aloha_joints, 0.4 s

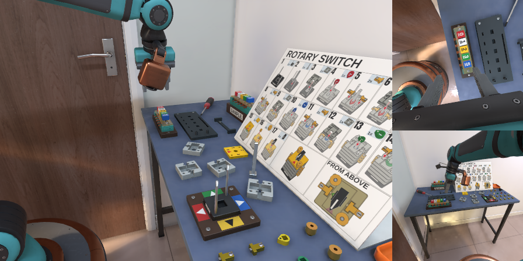R joints -20 -11 113 18 74 98, 500 232 948, -3 31 -95, 99 13 1, 60. Camera 488 -516 1119, 17 90 -40, 98 -19 0
[-0.352, -0.198, 1.978, 0.315, 1.295, 1.719, 0.55]

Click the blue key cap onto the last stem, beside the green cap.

done
